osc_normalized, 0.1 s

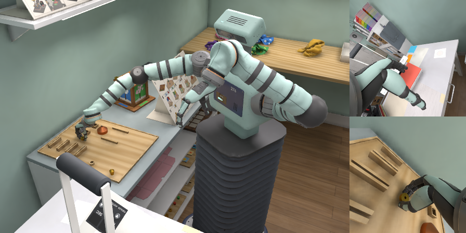R 605 -486 22, 0 0 -100, 33 -94 0, 19, tips 13 23 105, 20 55 105, 6 55 105. L 470 261 512, 0 0 -100, -100 0 0, 81, tips 13 10 103, 18 -89 104, 3 -90 105. Base. Camera 952 886 1036, -46 -69 -55, -83 55 0

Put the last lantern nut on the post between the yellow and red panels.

[0.000, 0.000, 0.000, 0.000, 0.000, 0.000, 0.92, 0.003, 0.007, -0.001, 0.000, 0.000, 0.000, -0.003, -0.006, 0.001, 0.000, 0.000, 0.000, 0.000, 0.000, 0.000, -1.00, 0.000, 0.000, 0.000, 0.000, 0.000, 0.000, 0.000, 0.000, 0.000, 0.000, 0.000, 0.000]
